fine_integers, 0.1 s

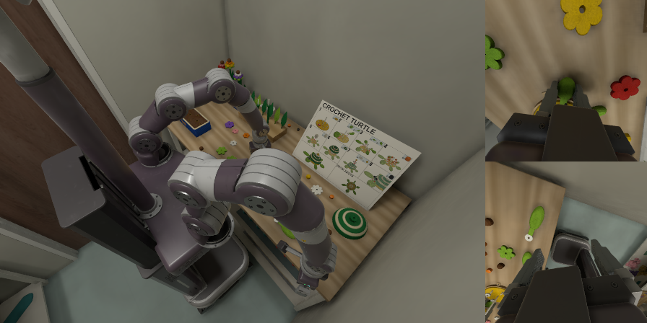R 200 -453 120, 0 -1 -100, -88 -47 0, 94. L 460 27 20, 1 -1 -100, 86 -51 1, 33. Base. Camera -6 -453 876, 37 49 -79, 76 -64 -4
20033,-45344,12031,26853,-16195,74,9400,46036,2650,1963,27192,15568,64,3264,0,0,0

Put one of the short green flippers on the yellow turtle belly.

20044,-45366,12016,26853,-16194,67,9400,46122,2708,1677,27190,15563,72,4364,-2,8,0
